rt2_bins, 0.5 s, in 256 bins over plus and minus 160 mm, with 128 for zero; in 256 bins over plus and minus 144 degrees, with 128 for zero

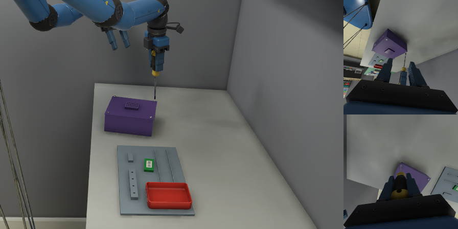R 645 146 224, 14 9 -99, 5 -100 -8, 32. L 587 331 250, 13 -59 -80, 99 8 11, 44. Base. Camera -185 -1237 735, 51 76 -40, 85 -51 11

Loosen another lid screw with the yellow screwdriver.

0 127 126 128 132 136 74 255 128 128 128 128 128 128 135 128 128 128
